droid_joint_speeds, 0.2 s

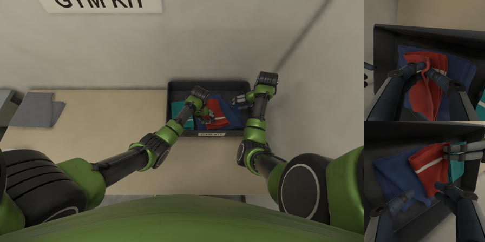R joints 18 19 85 -8 -102 -104, 563 -319 152, 6 53 -85, 9 84 53, 40, tips 0 -29 145, 12 28 147, -12 28 147. L joints -35 26 62 4 -95 -51, 503 -175 92, -7 -63 -78, -14 78 -62, 0, tips 0 10 146, 12 -6 148, -12 -5 147. Torso joints 733. Base. Head 0 64. Camera 97 -2 918, 44 0 -90, 0 -100 0

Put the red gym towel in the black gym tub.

[0.00, 0.00, 0.00, 0.00, 0.00, 0.00, 0.68, 0.000, 0.000, 0.000, 0.000, 0.000, 0.000, 0.000, 0.000, 0.000, 0.01, -0.01, 0.00, 0.01, 0.02, -0.01, 1.00, 0.000, 0.000, 0.000, 0.000, 0.000, 0.000, 0.000, 0.000, 0.000, 0.000, 0.000, 0.000, 0.00, 0.00, 0.00]
